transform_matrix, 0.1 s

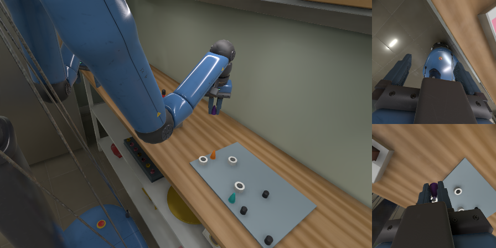R 532 -109 169, 12 4 -99, 73 -68 6, 18. L 227 444 118, 3 4 -100, 66 -75 -2, 94. Base. Camera 14 -537 555, 55 61 -57, 79 -61 10
right matrix: 0.675 0.729 0.117 0.532 0.730 -0.682 0.038 -0.109 0.108 0.060 -0.992 0.169; gripper: 0.018
left matrix: 0.754 0.657 0.025 0.227 0.655 -0.754 0.042 0.444 0.047 -0.015 -0.999 0.118; gripper: 0.094
base: 0.000 0.000 0.000

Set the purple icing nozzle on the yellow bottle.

right matrix: 0.675 0.729 0.117 0.532 0.731 -0.682 0.030 -0.104 0.102 0.065 -0.993 0.169; gripper: 0.013
left matrix: 0.754 0.656 0.025 0.227 0.656 -0.754 0.036 0.449 0.042 -0.010 -0.999 0.116
base: 0.001 0.041 0.002
